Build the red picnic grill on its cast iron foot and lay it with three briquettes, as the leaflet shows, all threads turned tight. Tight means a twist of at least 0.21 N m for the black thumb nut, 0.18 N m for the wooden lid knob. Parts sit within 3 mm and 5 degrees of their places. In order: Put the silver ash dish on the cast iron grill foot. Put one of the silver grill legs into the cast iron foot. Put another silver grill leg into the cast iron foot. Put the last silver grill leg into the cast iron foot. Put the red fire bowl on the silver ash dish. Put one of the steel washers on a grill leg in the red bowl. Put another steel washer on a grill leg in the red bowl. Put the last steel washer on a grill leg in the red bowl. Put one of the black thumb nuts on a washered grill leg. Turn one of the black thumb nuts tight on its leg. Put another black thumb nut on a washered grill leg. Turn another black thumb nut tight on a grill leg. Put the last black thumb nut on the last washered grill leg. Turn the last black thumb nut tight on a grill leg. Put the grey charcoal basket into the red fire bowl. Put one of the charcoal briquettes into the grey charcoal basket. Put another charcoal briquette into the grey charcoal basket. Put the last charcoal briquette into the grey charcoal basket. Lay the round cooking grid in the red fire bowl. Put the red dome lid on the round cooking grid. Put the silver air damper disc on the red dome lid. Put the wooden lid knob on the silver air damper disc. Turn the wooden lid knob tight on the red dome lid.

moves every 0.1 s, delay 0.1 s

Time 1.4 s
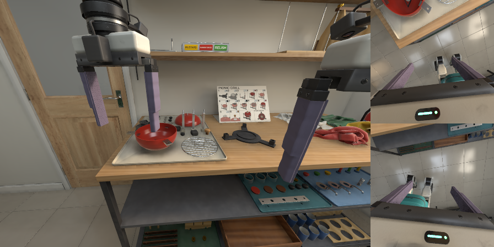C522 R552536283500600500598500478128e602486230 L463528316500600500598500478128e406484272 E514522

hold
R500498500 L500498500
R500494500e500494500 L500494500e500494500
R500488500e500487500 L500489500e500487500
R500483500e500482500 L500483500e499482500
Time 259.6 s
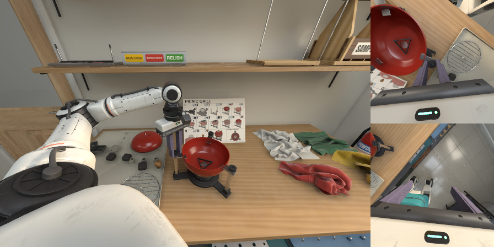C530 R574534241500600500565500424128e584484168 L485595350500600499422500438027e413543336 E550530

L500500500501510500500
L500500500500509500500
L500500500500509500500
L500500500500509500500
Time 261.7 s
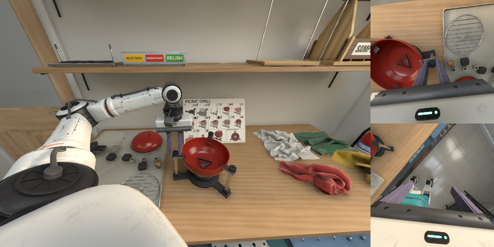C530 R574534241500600500565500424128e584484168 L485595350500600500400500492025e413544336 E550530

L500500500500512500500
L500500500500508500500
L500500500500504500500
hold
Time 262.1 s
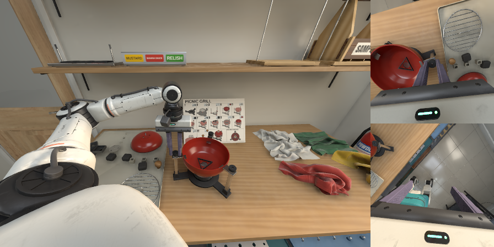C530 R574534241500600500565500424128e584484168 L485595350500600500400500503025e413544336 E550530

hold
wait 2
Re500500500 Le499495500
hold
hold
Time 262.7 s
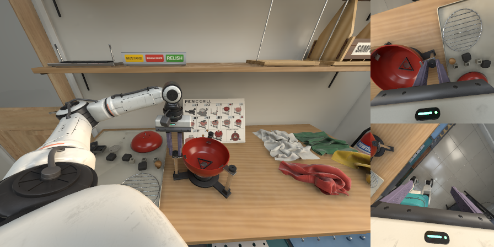C530 R574534241500600500565500424128e584484168 L485595350500600500400500503025e413542336 E550530

Re500500500 Le499496499
hold
hold
hold
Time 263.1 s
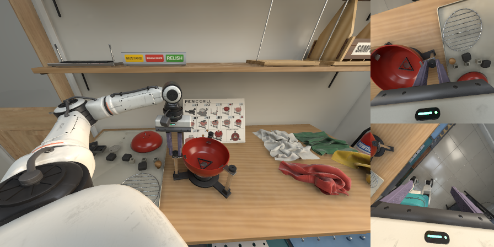C530 R574534241500600500565500424128e584484168 L485595350500600500400500503025e413541336 E550530

hold
L500500500500501500510
hold
hold
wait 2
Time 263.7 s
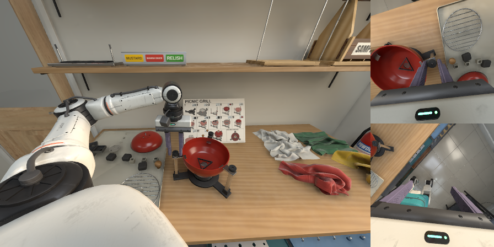C530 R574534241500600500565500424128e584484168 L485595350500600500400500504035e413541336 E550530

hold
L500496500500499500500
L499486500500497500500
L492482501499491500530
L475490505498482500500
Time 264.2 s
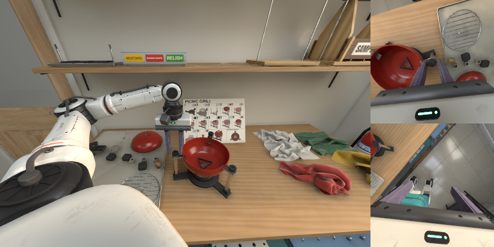C530 R574534241500600500565500424128e584484168 L485591350500600500400500500035e412541336 E550530

L460499509497475500500
L453506511497472499500
L451509511498472499500
L451509511498472499500
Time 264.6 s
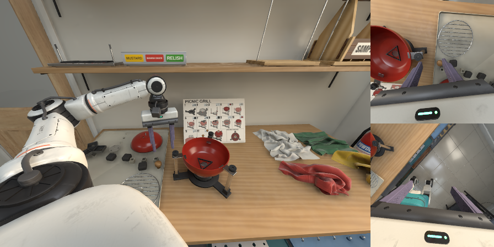C530 R574534241500600500565500424128e584484168 L467591354502600496407501462065e397539323 E550530

L452509512498472499500e474496468
L451509512498473499500e478497469
L451509512498473499500e482498472
L452509512498473499500
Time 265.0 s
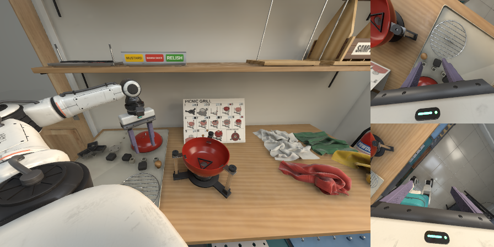C530 R574534241500600500565500424128e584484168 L445595359507600495432500427065e387537308 E550530

L452509513499473498500
L451509513499472498500
L452509513499472498500
L452509513500473498500
